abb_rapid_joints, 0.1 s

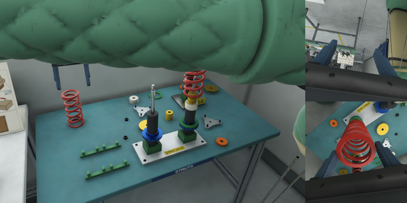R joints 93 11 -91 112 -88 88 -64, 561 192 444, -1 0 -100, 26 97 0, 80. L joints 115 77 -130 99 108 -116 21, 542 643 387, -71 0 -70, 0 -100 0, 80. Torso joints 814. Camera -136 605 744, 79 -27 -55, -31 -95 2
T_ROB_R: MoveAbsJ [93.3,11.3,-91.5,112.2,-87.6,87.5,-64.4], vmax, fine, tool0;
T_ROB_R: g_MoveTo 79.7;
T_ROB_L: MoveAbsJ [114.9,77.1,-130.3,99.2,107.9,-115.7,20.9], vmax, fine, tool0;
T_ROB_L: g_MoveTo 79.7;
Set_torso [814.1];

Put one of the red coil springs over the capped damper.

T_ROB_R: MoveAbsJ [91.6,11.2,-93.2,112.2,-89.9,86.5,-64.2], vmax, fine, tool0;
T_ROB_R: g_MoveTo 69.6;
T_ROB_L: MoveAbsJ [114.9,77.2,-130.3,99.2,107.9,-115.6,20.9], vmax, fine, tool0;
